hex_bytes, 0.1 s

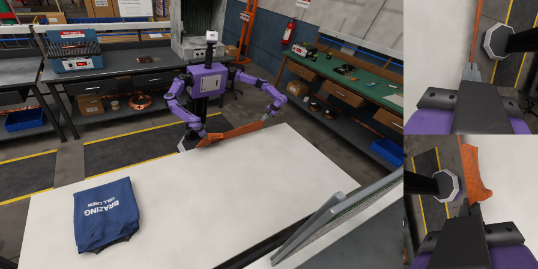R 90 933 1018, 39 85 35, 42 17 -89, 7. L 582 947 1269, -41 91 -2, -42 -17 89, 3. Base. Camera 1909, 5 67 74, 100 -7 0

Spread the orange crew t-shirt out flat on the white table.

7C0877866800800800EA67D97AF8677F47ED7F8FDD800800800
